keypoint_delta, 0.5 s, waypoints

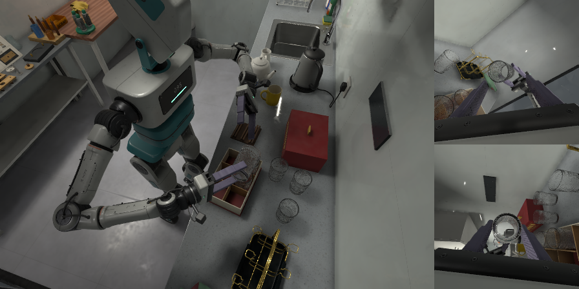R 70 703 389, 86 9 50, -10 100 -1, 68. L 101 681 558, -10 8 -99, -45 -89 -3, 97. Base. Camera 1000, -1 81 58, 100 1 0

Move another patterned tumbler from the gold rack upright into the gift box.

R471536556489453473511431516 L500500500 B500500500
